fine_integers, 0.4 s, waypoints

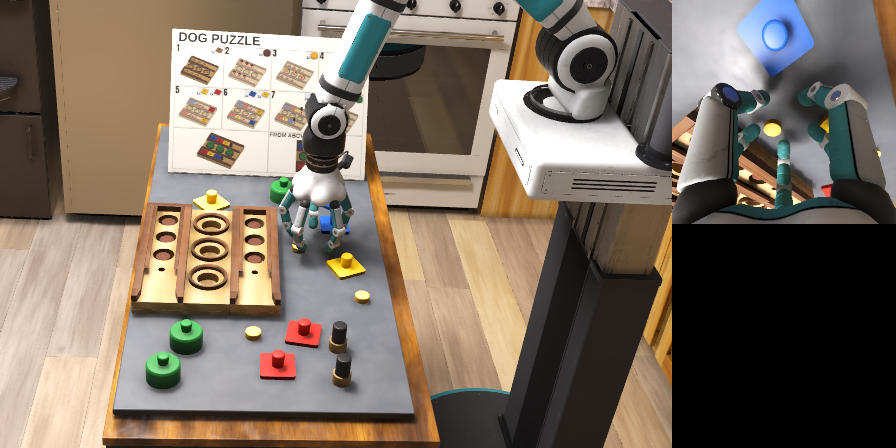R 499 39 48, 0 0 -100, 0 100 0, 65, tips 0 -40 147, 39 -13 147, 24 33 147, -24 33 147, -38 -13 147. Base. Camera 663 1519 1033, -11 -83 -54, -99 8 9
49925,3931,4784,-60,31401,40,6486,0,-4006,14682,3875,-1291,14651,2411,3252,14680,-2407,3287,14714,-3839,-1277,14699,0,0,0

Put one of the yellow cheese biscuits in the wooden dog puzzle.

49982,4023,4148,-61,31403,45,5533,0,-3406,14682,3475,-1091,14651,2011,2852,14680,-2007,2787,14714,-3239,-1077,14699,-23,-11,2
